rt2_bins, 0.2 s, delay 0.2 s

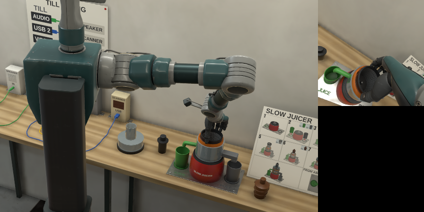R 315 -484 956, 1 1 -100, 94 -35 1, 81, tips 15 -1 124, 21 95 125, 4 96 125, -13 91 121, -28 92 108. Base. Camera -1188 -296 1989, 85 1 -52, 5 -100 6

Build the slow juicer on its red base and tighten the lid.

0 128 128 131 128 128 128 78 128 128 128 128 128 128 128 128 128 128 128 128 128 128 128 128 128 128
